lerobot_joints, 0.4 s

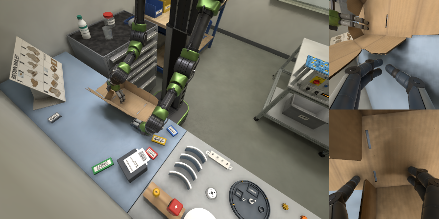R joints -23 12 78 -39 -98 -71, 524 -108 869, 10 2 -99, -6 100 1, 102, tips 0 -61 145, 12 58 146, -12 58 147. L joints 9 28 49 18 -79 -99, 614 152 884, 4 -84 -54, -3 54 -84, 5, tips 0 11 145, 12 -11 146, -12 -11 146. Torso joints 751. Base. Camera 895 521 1711, -49 -29 -82, -59 80 7
{"right_j1.pos": -23.1, "right_j2.pos": 11.6, "right_j3.pos": 77.8, "right_j4.pos": -38.7, "right_j5.pos": -97.6, "right_j6.pos": -70.6, "right_grip.pos": 81, "right_thumb_x.pos": 0.0, "right_thumb_y.pos": -61.0, "right_thumb_z.pos": 145.3, "right_index_x.pos": 11.5, "right_index_y.pos": 57.7, "right_index_z.pos": 145.8, "right_middle_x.pos": -11.5, "right_middle_y.pos": 58.3, "right_middle_z.pos": 147.0, "left_j1.pos": 8.7, "left_j2.pos": 27.7, "left_j3.pos": 49.2, "left_j4.pos": 17.7, "left_j5.pos": -79.3, "left_j6.pos": -99.3, "left_grip.pos": 4, "left_thumb_x.pos": 0.0, "left_thumb_y.pos": 11.2, "left_thumb_z.pos": 145.1, "left_index_x.pos": 11.5, "left_index_y.pos": -10.8, "left_index_z.pos": 146.2, "left_middle_x.pos": -11.5, "left_middle_y.pos": -11.3, "left_middle_z.pos": 145.9, "t1.pos": 751.0, "forward.pos": 0.0, "left.pos": 0.0, "turn_left.pos": 0.0}

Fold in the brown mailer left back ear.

{"right_j1.pos": -23.0, "right_j2.pos": 11.6, "right_j3.pos": 76.5, "right_j4.pos": -38.4, "right_j5.pos": -96.5, "right_j6.pos": -69.8, "right_grip.pos": 80, "right_thumb_x.pos": 0.0, "right_thumb_y.pos": -58.8, "right_thumb_z.pos": 145.2, "right_index_x.pos": 11.5, "right_index_y.pos": 58.6, "right_index_z.pos": 146.8, "right_middle_x.pos": -11.5, "right_middle_y.pos": 58.6, "right_middle_z.pos": 146.9, "left_j1.pos": 7.8, "left_j2.pos": 15.4, "left_j3.pos": 72.1, "left_j4.pos": 7.6, "left_j5.pos": -88.0, "left_j6.pos": -92.3, "left_grip.pos": 8, "left_thumb_x.pos": 0.0, "left_thumb_y.pos": 13.6, "left_thumb_z.pos": 146.0, "left_index_x.pos": 11.5, "left_index_y.pos": -13.0, "left_index_z.pos": 146.9, "left_middle_x.pos": -11.5, "left_middle_y.pos": -13.4, "left_middle_z.pos": 146.6, "t1.pos": 749.8, "forward.pos": 0.2, "left.pos": -0.1, "turn_left.pos": 0.0}
